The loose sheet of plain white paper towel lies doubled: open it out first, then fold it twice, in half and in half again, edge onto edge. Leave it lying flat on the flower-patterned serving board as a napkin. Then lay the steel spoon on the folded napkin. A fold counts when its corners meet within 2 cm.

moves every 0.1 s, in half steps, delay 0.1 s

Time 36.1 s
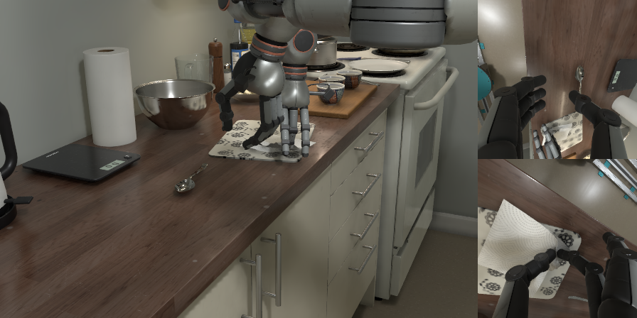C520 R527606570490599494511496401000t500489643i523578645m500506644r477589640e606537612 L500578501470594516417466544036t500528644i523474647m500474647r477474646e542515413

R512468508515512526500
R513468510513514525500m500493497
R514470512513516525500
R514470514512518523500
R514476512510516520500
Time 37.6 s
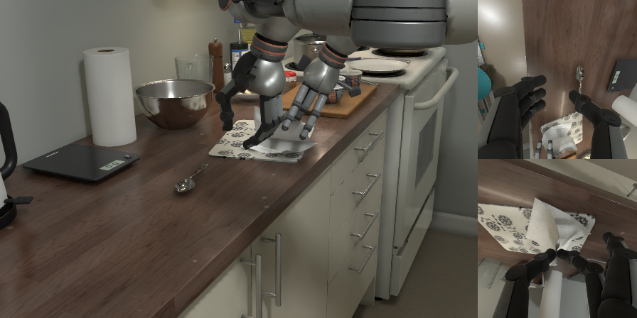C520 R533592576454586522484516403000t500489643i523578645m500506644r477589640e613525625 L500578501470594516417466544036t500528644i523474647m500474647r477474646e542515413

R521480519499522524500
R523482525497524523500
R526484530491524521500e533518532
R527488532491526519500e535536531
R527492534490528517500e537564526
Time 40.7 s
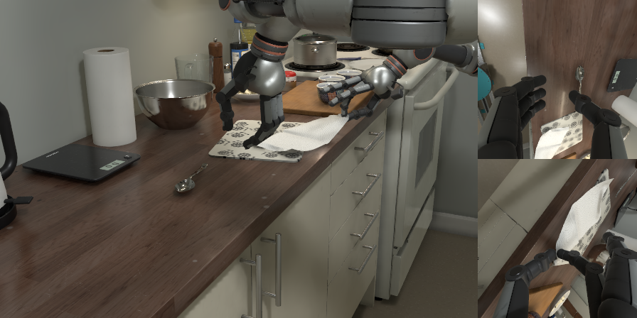C520 R568603607429570495436433464000t500489643i523578645m500506644r477589640e685580637 L500578501470594516417466544036t500528644i523474647m500474647r477474646e542515413

R514532503475502508500e543536463
R510532502474502506500e535536459
R507528501479502507500e525526468
R505522502484502504500
R501512502
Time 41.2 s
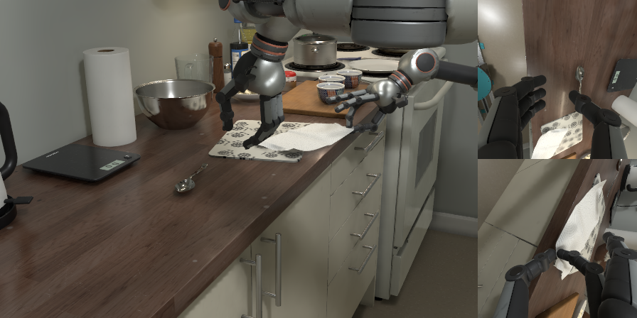C520 R572611608425563481440423481000t500489643i523578645m500506644r477589640e696589627 L500578501470594516417466544036t500528644i523474647m500474647r477474646e542515413

R498504501498500501500
R500502500
hold
hold
Rt500502499i500506497m500497499r500504497
R500502500t500498501i500514492m500503502r500508494
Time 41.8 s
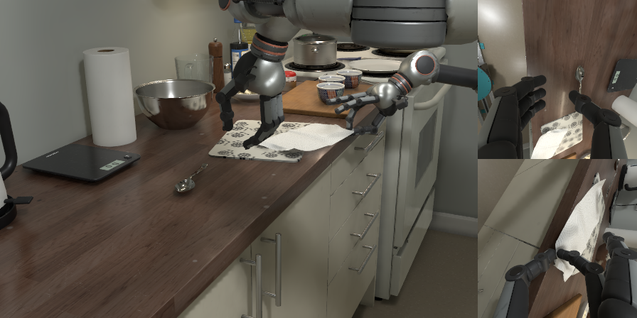C520 R572612608424562480440422482000t500489643i523578645m500506644r477589640e697590627 L500578501470594516417466544036t500528644i523474647m500474647r477474646e542515413

Rt500495502i500519489m500508503
Rt500494502i500515490m500509503r500513489
Rt500495501i500511492
Ri500508494m500503500
Rt500499500i500505496m500501500r500507494
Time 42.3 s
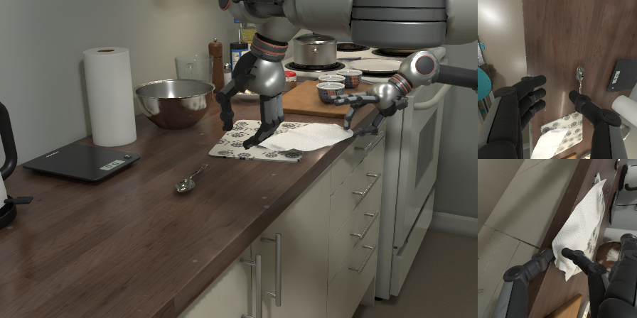C520 R572612608424563480440422482013t500484645i523598633m500515647r477598634e697590626 L500578501470594516417466544036t500528644i523474647m500474647r477474646e542515413

Rt500498500i500503498m500502500r500506494
Rt500497500i500501499m500503500r500504496
R500502500
Rt500495500m500505500r500503497
R500502500
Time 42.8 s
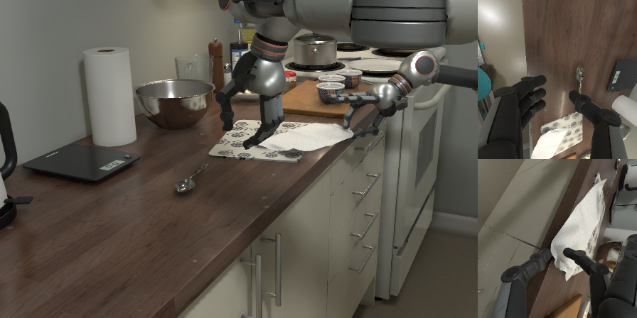C520 R572612608425563480440422482019t500481645i523602629m500517647r477599632e697590626 L500578501470594516417466544036t500528644i523474647m500474647r477474646e542515413

R500502500r500504496
hold
Rr500504496
Rr500504496
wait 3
R494502496t500502499m500497499r500503497
R490504491t500505499i500497503m500492498r500501499
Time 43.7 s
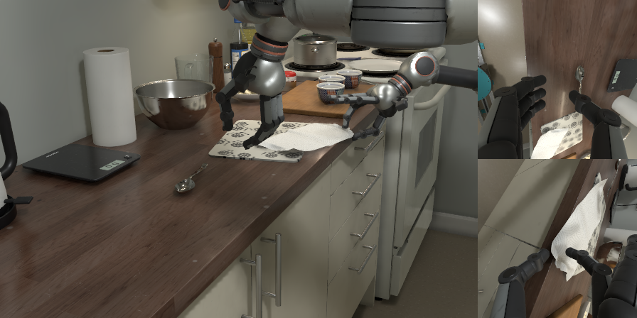C520 R572613608424563480440422482026t500478645i523603629m500521647r477600632e697590626 L500578501470594516417466544036t500528644i523474647m500474647r477474646e542515413

R492502492t500505500i500501500m500495500r500503497
R497500497t500502499i500499501m500497499r500503497
Rt500501500i500501499m500501501r500504496
Rt500501500m500498500
Rt500505499i500499501m500493498r500502498
Rt500503501i500502498m500497501r500504496
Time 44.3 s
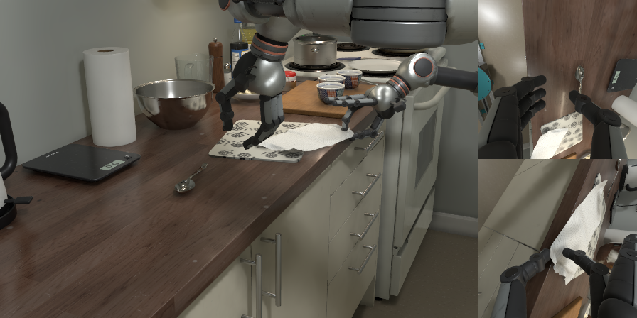C520 R570613607425563480440422482017t500482644i523601631m500516646r477598633e696591625 L500578501470594516417466544036t500528644i523474647m500474647r477474646e542515413

Rt500501500i500501499m500498500
Rt500504499i500499500m500495498r500503498
Rt500508497i500496504m500488495r500499501
Ri500493505r500496503
R503500501i500494505r500493505
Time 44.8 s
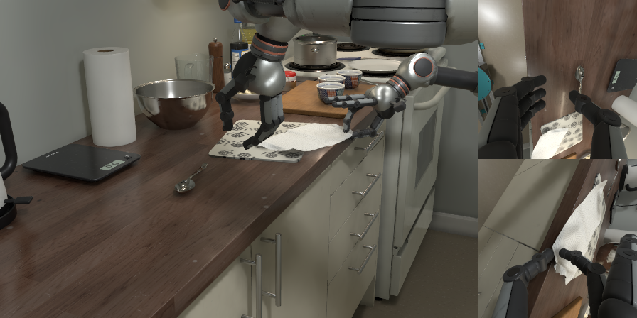C520 R570613607424563480440422482003t500487644i523598633m500508644r477599633e696591625 L500578501470594516417466544036t500528644i523474647m500474647r477474646e542515413

R504500500t500505498i500493505r500493505
R504500500i500493504r500493504
R503500501r500493504
Ri500495503r500493504
Ri500493504r500493504
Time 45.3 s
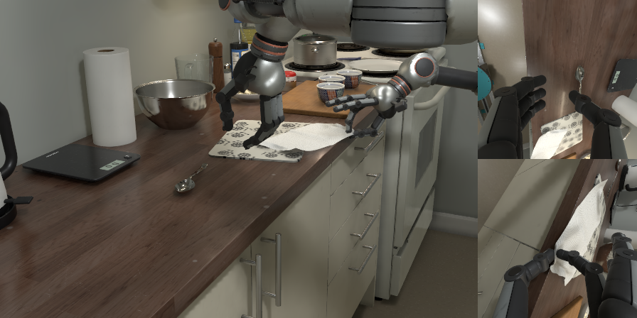C520 R571613607424562480440422482000t500488643i523587640m500506643r477588640e697591626 L500578501470594516417466544036t500528644i523474647m500474647r477474646e542515413

Ri500493504r500493504
Ri500496502
Ri500498501
Ri500498501
R500498500
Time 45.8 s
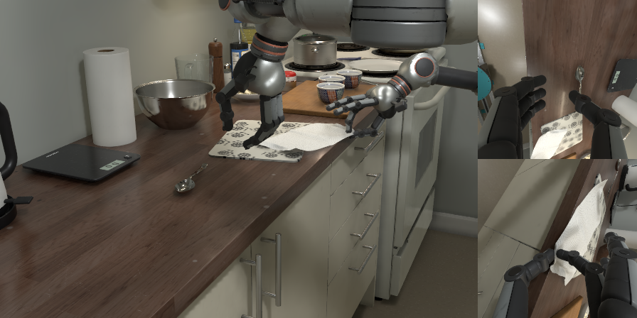C520 R571613607424563480440422482000t500488643i523581644m500506643r477580645e697591626 L500578501470594516417466544036t500528644i523474647m500474647r477474646e542515413

R499486498505500496500
R497474497513500490500e474498505
R493464494521498487500e458496509
R492458490524498485500
R488456488529496486500
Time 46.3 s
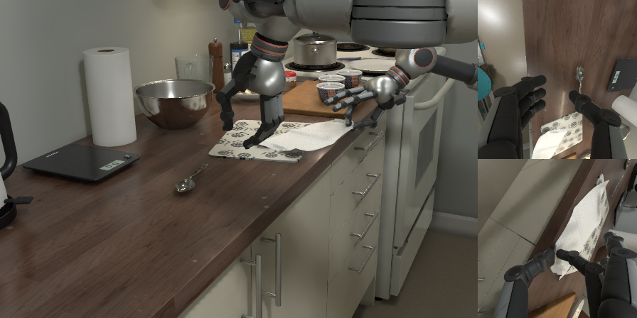C520 R570607606429569487435429474000t500488643i523579645m500506643r477580645e692590627 L500578501470594516417466544036t500528644i523474647m500474647r477474646e542515413

R485456485531494485500
R481456482531494485500
R478460479531494485500
R474462474531490485500
R471464471528488484500
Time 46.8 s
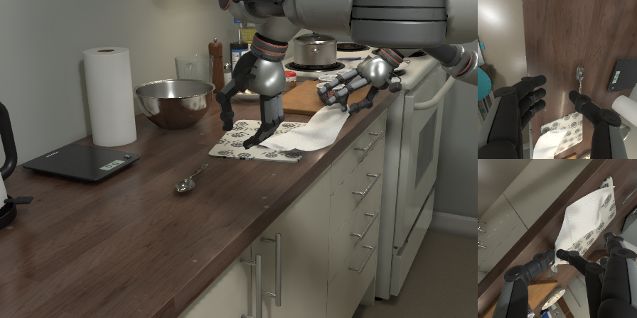C520 R566596602439579505429449452000t500488643i523579645m500506643r477580645e672586630 L500578501470594516417466544036t500528644i523474647m500474647r477474646e542515413

R469468467528486484500
R466474466526484485500
R464480465524482485500
R466484465522484486500
R472490470518486486500
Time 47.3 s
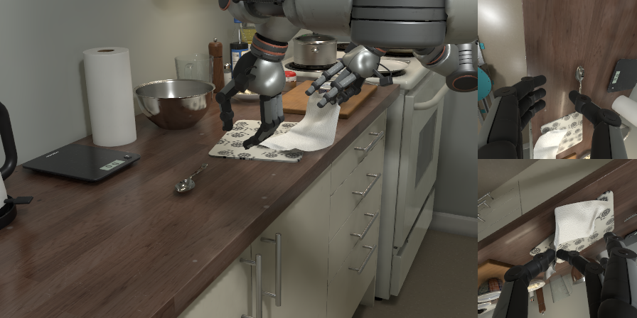C520 R557589593449584518432473432000t500488643i523579645m500506643r477580645e648579628 L500578501470594516417466544036t500528644i523474647m500474647r477474646e542515413

R480494478512490488500
R489498489
R497500499502498499500m500494498
hold
R500500500
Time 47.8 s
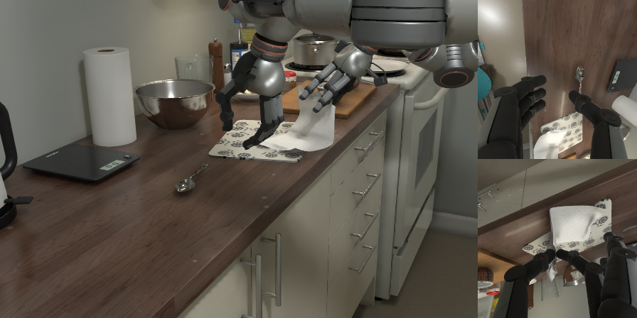C520 R553588589454586522435483426000t500488643i523579645m500506643r477580645e638575624 L500578501470594516417466544036t500528644i523474647m500474647r477474646e542515413

hold
hold
hold
R500502500
hold
hold
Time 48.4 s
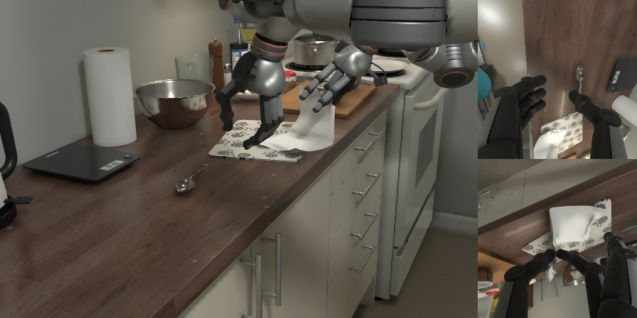C520 R553588589453586522435483426000t500488643i523579645m500505643r477580645e638575624 L500578501470594516417466544036t500528644i523474647m500474647r477474646e542515413

hold
hold
hold
hold
R489500489504496494500
R478500479509490490500e460478488
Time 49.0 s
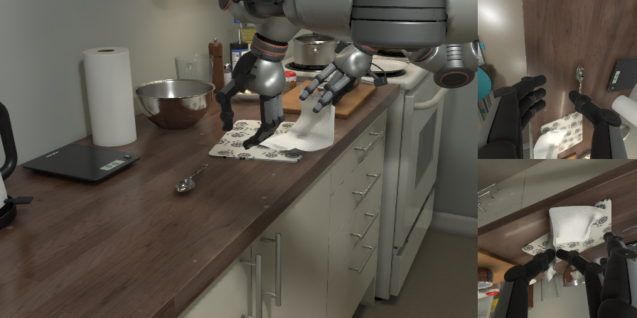C520 R553588589453586522435483426000t500488643i523579645m500505643r477580645e638575624 L500578501470594516417466544036t500528644i523474647m500474647r477474646e542515413

R468504470513484484500e447464488
R461510464513480479500e439452484
R459516463511478476500e438444482
R461524464509478475500e442442481
R465530469504478474500e447448477
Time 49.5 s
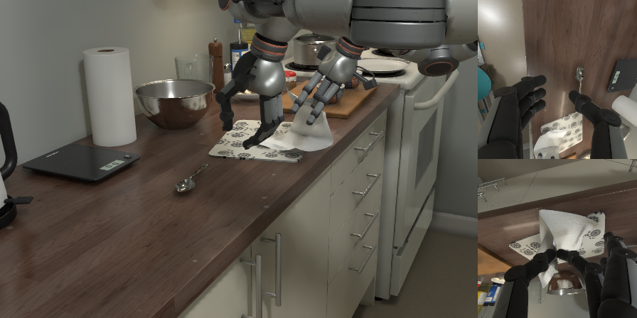C520 R545590581465590525446502416000t500488643i523579645m500506643r477580645e624565620 L500578501470594516417466544036t500528644i523474647m500474647r477474646e542515413

R469530474503482475500e453460472
R476528480501486478500e462470471
R483522485500490485500e473480477
R491512493499496492500
hold
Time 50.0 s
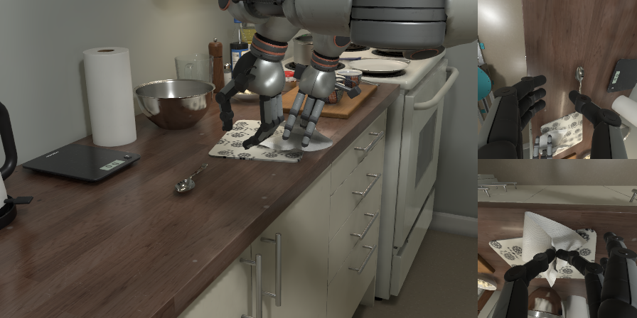C520 R538598575481595524461515409000t500488643i523579645m500505643r477580645e613555613 L500578501470594516417466544036t500528644i523474647m500474647r477474646e542515413

R501500502500500500500
hold
R500500500
hold
hold
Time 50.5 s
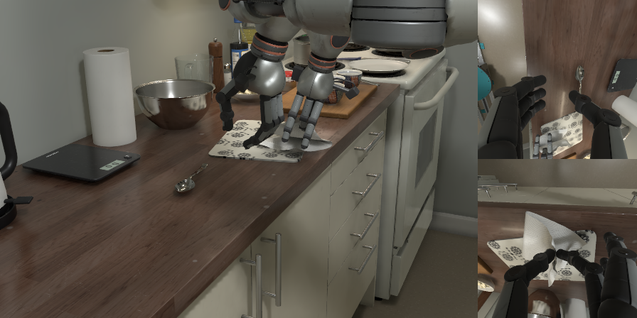C520 R537599575482595524461515409000t500488643i523579645m500505643r477580645e612555613 L500578501470594516417466544036t500528644i523474647m500474647r477474646e542515413

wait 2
R498500494t500504499i500502499m500496499r500502499
R495502487t500501500i500511494m500501501r500511494
R495502489497504499500t500495501i500514492m500509502r500514492
R496500495493508499500i500519487m500510503r500518487
R495498498488512498500t500491501i500514489m500513502r500513490
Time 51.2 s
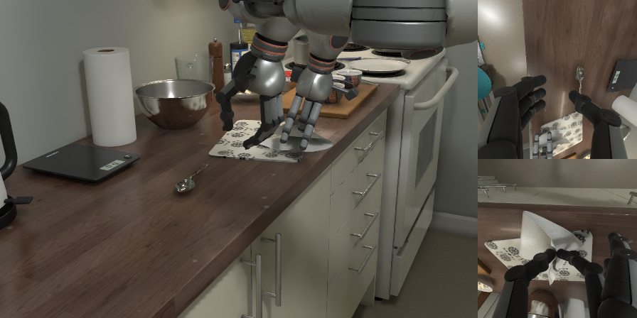C520 R537599573483596523460515409002t500488644i523587641m500507644r477588640e611555611 L500578501470594516417466544036t500528644i523474647m500474647r477474646e542515413

R493498499488514496500t500496501i500509493m500506501
R493500499488516496500t500492501i500505495m500508501r500506495
R493500499486518497500t500497500m500503500
R491500499485518495500t500492500m500507500
R490498502483518496500t500497500m500502500
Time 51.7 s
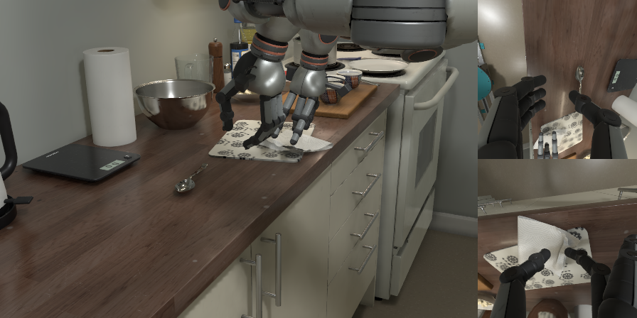C520 R535599572488598514448506415023t500479645i523601631m500520647r477602630e611556609 L500578501470594516417466544036t500528644i523474647m500474647r477474646e542515413

R488498503483520496500t500493500i500502498m500507500
R489500505483522496500t500497500m500502500
R487500505482522494500t500493500i500502498m500507500
R487502505483520496500
R493500503488512498500
